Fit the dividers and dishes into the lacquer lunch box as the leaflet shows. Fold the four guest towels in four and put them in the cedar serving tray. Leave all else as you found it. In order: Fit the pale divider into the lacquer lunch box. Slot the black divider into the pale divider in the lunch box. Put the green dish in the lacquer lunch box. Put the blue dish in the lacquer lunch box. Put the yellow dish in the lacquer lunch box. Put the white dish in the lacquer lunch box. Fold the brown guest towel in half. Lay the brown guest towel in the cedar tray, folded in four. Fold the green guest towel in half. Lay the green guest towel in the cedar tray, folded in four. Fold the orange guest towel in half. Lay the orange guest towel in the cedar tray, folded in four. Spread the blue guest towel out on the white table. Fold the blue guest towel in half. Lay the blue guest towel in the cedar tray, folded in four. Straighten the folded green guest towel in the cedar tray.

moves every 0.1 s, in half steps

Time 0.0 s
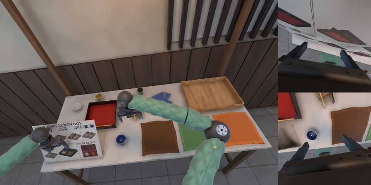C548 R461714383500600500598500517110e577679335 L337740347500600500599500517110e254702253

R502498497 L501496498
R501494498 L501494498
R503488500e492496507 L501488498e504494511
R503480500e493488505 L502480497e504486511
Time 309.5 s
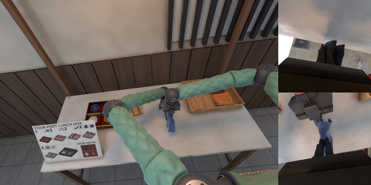C548 R529729397500600500600500507008e653650399 L526754402505557418600500506004e448662364

R497506498 L476494499
R492512497 L457494499
R488516496 L447494499
R485520496 L442492500e486496489
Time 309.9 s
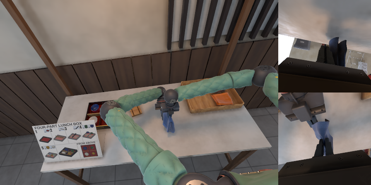C548 R527732397500600500600500507008e651652399 L518753402505557418600500507004e443661361

R484520498 L444492499e489494491
R481522498 L443492501e489496491
R475524496 L443494498e489498491
R469526494 L441494497
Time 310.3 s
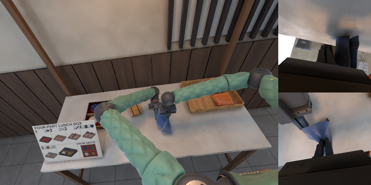C548 R523738397500600500600500507008e646655399 L505752403505557418600500507004e438658357

R465528496 L440496499
R464532494 L443496498
R462532496 L447496499
R461534495 L449498500
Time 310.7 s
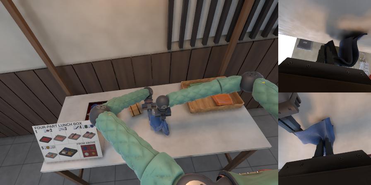C548 R514745396500600500600500507008e638660398 L493752403505557418600500507004e433657353

R462536493 L454500500
R464540494 L454500500e503502502
R462542493 L454500500502500501490
R465542493 L459500501
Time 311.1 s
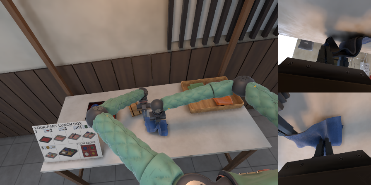C548 R505753396500600500600500507008e628665395 L483753403505557418600500507003e430656350

R462542493 L464502500
R464544494 L467500500
R468544492 L469500501
R478536493 L473498502
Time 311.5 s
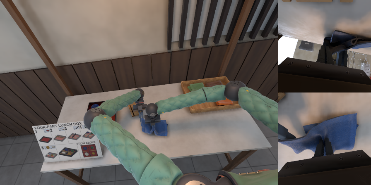C548 R496762395499600500600501507008e619671392 L476755403505558419600501507003e428656348

R489526494 L483496502
R499518494
L498490503
hold
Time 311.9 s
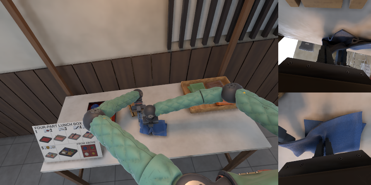C548 R493765395498600501600502507008e616672391 L474756402505558419600501507003e427656347

hold
R515502494497498495527
R521496493496498492528
R524484496
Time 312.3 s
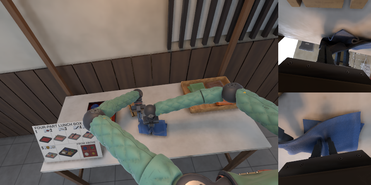C548 R495765395500600500600500507032e616672391 L473755403505558419600501507003e427656347

R518464499
R522456505
R527460508
R533464513
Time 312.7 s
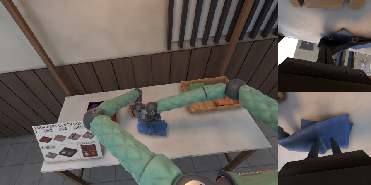C548 R499757396502600499600498507036e621667394 L473755403505558418600500507003e427656347

R534468512
R534472514
R536472516
R537472514
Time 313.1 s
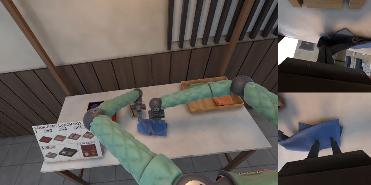C548 R506752399502600499600498508036e628664396 L473755403505558418600500507003e427656347

R536472513
R527478508
R521484506
R510490500
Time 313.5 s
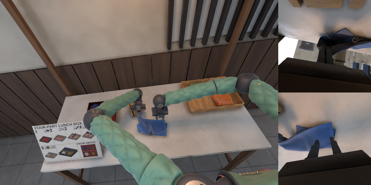C548 R512748402502600499600498508036e634661397 L473755403505558418600500507003e427656347

hold
hold
hold
R505508504 L504496498
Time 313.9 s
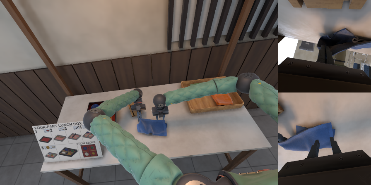C548 R512747402502600499600498508036e634660397 L473755403505558418600500507003e427656347

R507518511502502501497 L506498499
R511532519 L507500501
R513540523500500503500 L508500499
R511546524500500503500 L507500498
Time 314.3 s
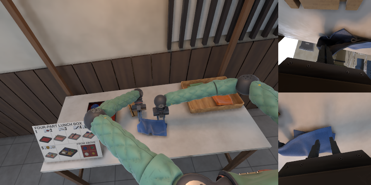C548 R514754406501600499600499507033e635664397 L474755403505558418600500507003e428657348

R510546523 L507500498
R508548516502500501500 L511502499498500499500
R507546511 L514504498
R506538505 L511504499
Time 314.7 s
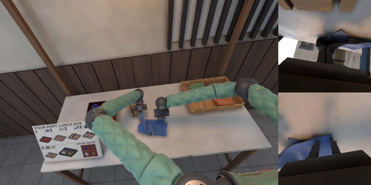C548 R515765410500600499600500507033e635670395 L476757403505557418600500506003e429658349

R503524502 L508500499
R501508498
R501500498
hold
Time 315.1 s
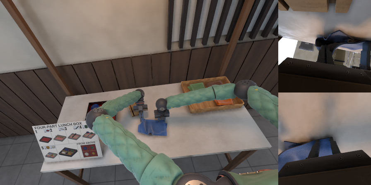C548 R515768410500600500600500507033e635671395 L477757403505557418600500506003e429658349

hold
hold
R502500497
R502502497
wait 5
R501502498500500500493
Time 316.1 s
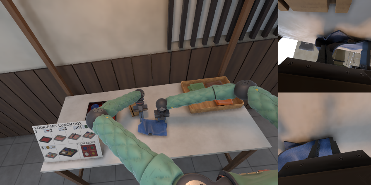C548 R515768410500600500600500507033e635672394 L477757404505557418600500507003e430658349

hold
hold
hold
R504502498501500498495
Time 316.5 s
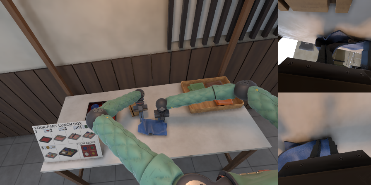C548 R515768410500600500600500507021e635672394 L477757404505557418600500507003e430658349

hold
hold
hold
R502502497500502500494
hold
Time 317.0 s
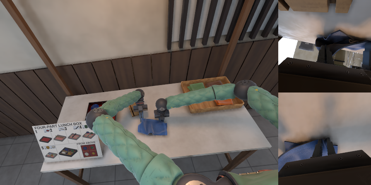C548 R515768410500600500600500507015e635672394 L477757404505557418600500507003e430658349

hold
hold
R504502498501500498495
hold
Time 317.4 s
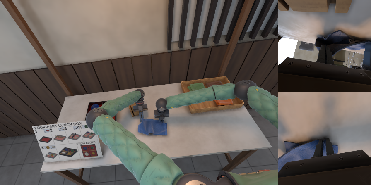C548 R515768410500600500600500506011e635672394 L477757404505557418600500507003e430658349

hold
hold
R505504497500500500497
hold
R502502497
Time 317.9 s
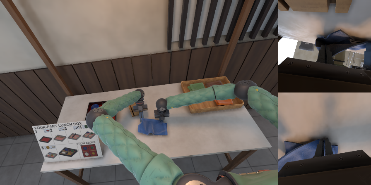C548 R515769410499600500600501506006e635672394 L477757404505557418600500507003e430658349

R502502497
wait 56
R505486497 L502486497
R507468495 L505474497e508492509
R512442491500498500495 L509456492502498501500e501482506
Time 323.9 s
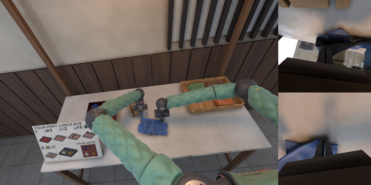C548 R516766410500600500600500506006e636670395 L477755404506557418600500507003e429657349

R517424485 L515442484503496502500
R525418479 L519434479509492507500
R527422473 L523436475513490513500
R529426469 L524436473512488514500
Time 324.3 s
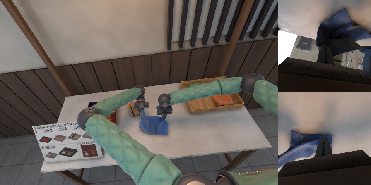C548 R520750406500600500600500507004e643661398 L481743400506562422599505511003e422649343

R529426469 L527436473512488514500e482466484
R532428469 L527436473514488514500
R532426469 L526436470514488514500
R533428465 L529436467512488514500
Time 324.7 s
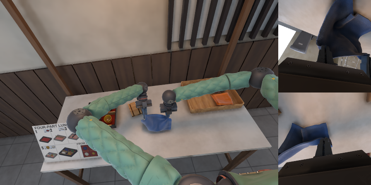C548 R526735400500600500600500507004e651653399 L486730394505571430597513521002e416641336

R531432464 L529438467512486514500
R534436463 L528440464513480516500
R535438462e513488500 L530442462515476517500e484470475
R536442457e523476500 L531446461515476520500
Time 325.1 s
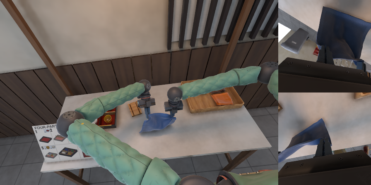C548 R533721392500600500600500507004e658646400 L492718387506578438591521535002e411634329

R537444456 L532448459515474520500
R536442457500500500500 L531448458515474520500
R537448456 L530452455514474518500
R536450454 L530454455513478516500
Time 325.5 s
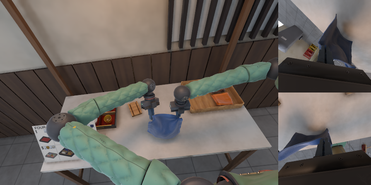C548 R540710383500600500600500507004e665639399 L498707378504586448579528554002e407628322

R537454450 L533460452510482513500
R540464443 L536466447507488508500
R540470440 L537472443
R532480449 L530480452
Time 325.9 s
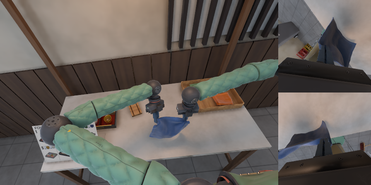C548 R548702372500600500600500507004e671635399 L505701367503589454572530562002e405626318

R521486463 L520488468
R510494480 L511494483
hold
hold
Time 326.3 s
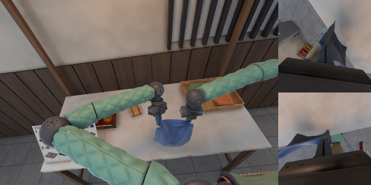C548 R551701367500600500600500507004e672634398 L507699363504588453572530562002e404626317

hold
hold
hold
hold
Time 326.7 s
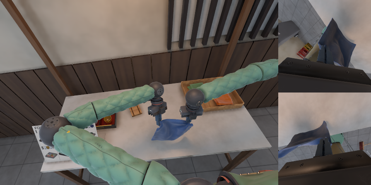C548 R551701367500600500600500507004e672634398 L507699363504588453572530562002e404626317

hold
hold
hold
hold
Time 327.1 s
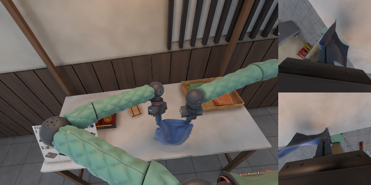C548 R551701367500600500600500507004e672634398 L507699363504588453573530562002e404626317

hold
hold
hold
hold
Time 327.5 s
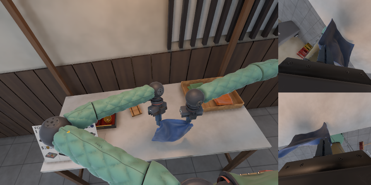C548 R551701367500600500600500507004e672634398 L507699363504588453573530562002e404626317

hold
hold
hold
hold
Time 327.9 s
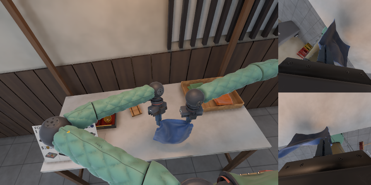C548 R551701367500600500600500507004e672634398 L507699363504588453573530562002e404626317

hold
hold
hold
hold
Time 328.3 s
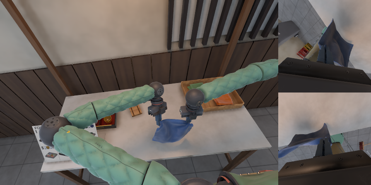C548 R551701367500600500600500507004e672634398 L507699363504588453573530562002e404626317

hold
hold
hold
R503504510 L501506511
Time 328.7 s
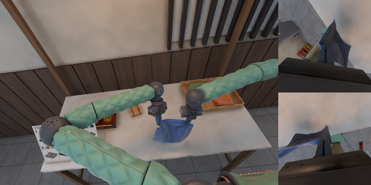C548 R551701367500600500600500507004e672634398 L507699363504588453573530562002e404626317

R500514526 L499516524
R499526543 L497526543e517506534
R498532557 L495532555e524504544
R499534563 L495534562500500503500
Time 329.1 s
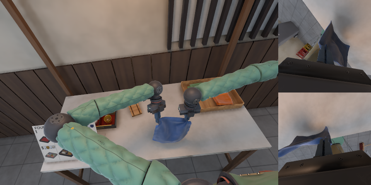C548 R550707376500600500600500507004e673637398 L506705372504588453572530562002e407627322

R499532563 L496534563
R499534560 L497534562
R497528562 L497526562
R497530562 L496530560
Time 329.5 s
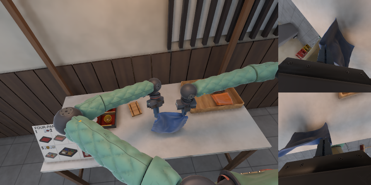C548 R549714390500600500600500507004e674640398 L505712386503588453572531562002e412629331

R497536562 L497536559e534516547
R497540559e486526502 L497540559e534516550
R498544554e490512503 L498542557e534522547
R498542554e482524501 L499544553e537526544
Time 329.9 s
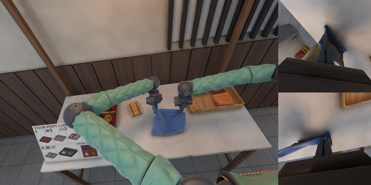C548 R548723403500600500600500507004e673644398 L504721399503588453572531562002e418632339

R498550547 L498550547e533532542
R497550546 L498550547e537530544
R498550547 L497552546e540528547
R498554547 L498554547
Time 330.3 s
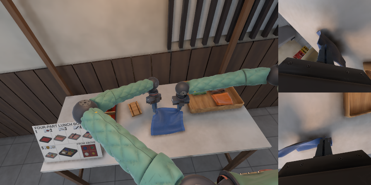C548 R548734414500600500600500507004e670651398 L503733409503588453572531562002e424637346

R499550550 L499548550
R498550547 L498548547
R498552547 L498552547
R498550547 L498550547
